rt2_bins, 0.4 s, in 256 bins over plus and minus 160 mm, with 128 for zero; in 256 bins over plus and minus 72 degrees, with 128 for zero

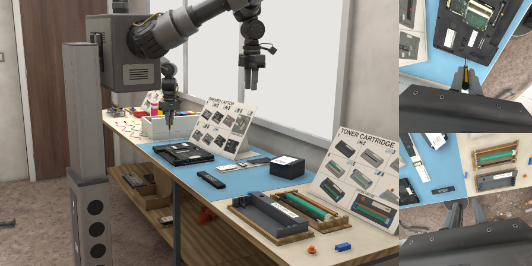R 448 -291 1242, 0 0 -100, -1 -100 0, 30. L 454 457 955, 0 1 -100, -100 -9 0, 14. Base. Camera -498 -1609 1457, 47 85 -24, 88 -48 0

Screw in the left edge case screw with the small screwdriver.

0 128 128 128 128 128 128 186 128 128 132 127 128 149 255 128 128 128
